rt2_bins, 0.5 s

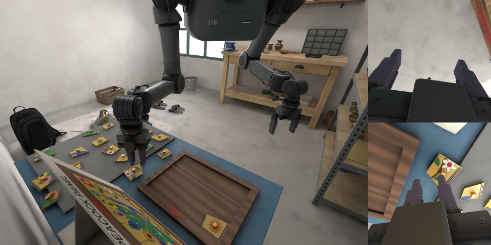R 356 -380 75, 0 1 -100, -19 -98 -1, 29. L 199 276 53, 0 0 -100, 0 -100 0, 94. Base. Camera 841 -275 496, -86 11 -49, 12 99 0

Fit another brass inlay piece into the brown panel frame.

0 137 42 128 127 126 189 177 128 128 128 128 128 128 0 128 128 128
